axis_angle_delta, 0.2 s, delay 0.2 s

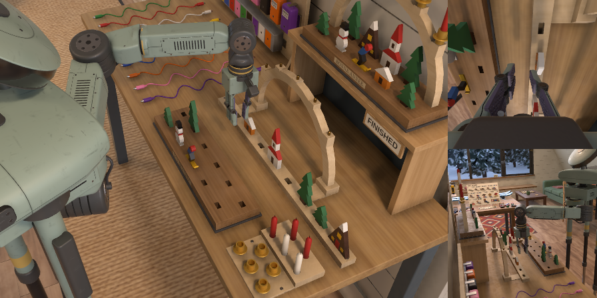R 744 22 100, -1 0 -100, 93 -37 -1, 28. Base. Camera -88 -684 1004, 53 49 -69, 68 -73 1

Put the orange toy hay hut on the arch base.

position: 4.0 -0.9 -0.8; rotation: -0.10 -0.99 -0.01 0.5
base: 0.0 0.0 0.0
